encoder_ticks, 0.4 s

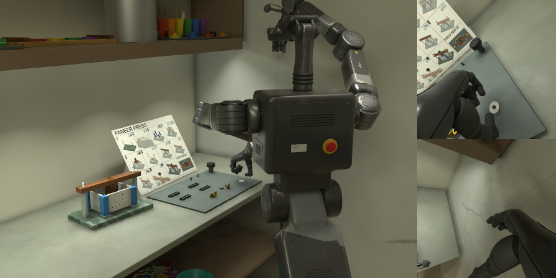R joints 128 15 -85 49 -93 95 -145, 566 -116 1407, 0 0 -100, 100 0 0, 96, tips 15 -12 123, 21 106 124, 4 106 125, -13 107 122, -28 104 102. L joints 82 7 -112 76 54 -84 123, 535 56 854, 0 0 -100, -72 -69 0, 21, tips 17 -22 106, 17 -72 108, 6 -44 74, -10 -40 66, -22 -39 60. Torso joints 349. Base. Camera -1399 559 1515, 96 -18 -24, -18 -98 -1
3509,2215,1083,2611,992,3123,396,96,15,-12,123,21,106,124,4,106,125,-13,107,122,-28,104,102,2982,2133,777,2908,2658,1088,3448,21,17,-22,106,17,-72,108,6,-44,74,-10,-40,66,-22,-39,60,349,0,0,2048

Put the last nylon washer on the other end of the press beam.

3509,2215,1083,2611,992,3123,396,96,15,-12,123,21,106,124,4,106,125,-13,107,122,-28,104,102,2982,2136,776,2909,2657,1089,3448,21,17,-22,107,17,-72,108,6,-44,74,-10,-40,66,-21,-39,60,349,0,0,2048
